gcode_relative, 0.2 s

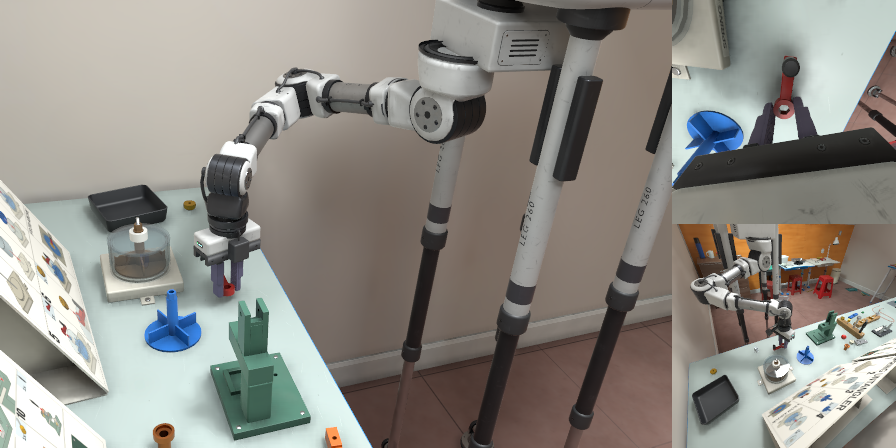R 626 -29 28, 1 0 -100, -94 -35 -1, 27. Base. Camera 870 985 743, -36 -80 -48, -93 36 8

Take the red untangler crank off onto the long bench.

G91 G1 X-0.3 Y0.8 Z-13.0 A0.0 B0.1 C-0.3 S0.0
